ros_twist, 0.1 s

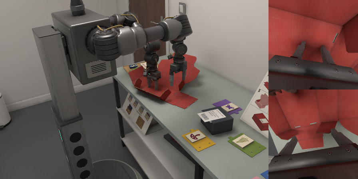R 563 -73 95, -7 -2 -100, 96 27 -7, 110. L 476 82 15, 1 0 -100, -28 96 0, 50. Base. Camera -273 -1158 809, 39 78 -48, 87 -48 -8

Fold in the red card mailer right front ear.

right_twist: {linear: {x: -0.036, y: -0.012, z: 0.003}, angular: {x: 0.00, y: 0.00, z: 0.00}}
right_gripper: {position: 0.110}
left_twist: {linear: {x: 0.000, y: 0.000, z: 0.000}, angular: {x: 0.00, y: 0.00, z: 0.00}}
left_gripper: {position: 0.050}
cmd_vel: {linear: {x: 0.000, y: 0.000}, angular: {z: 0.00}}
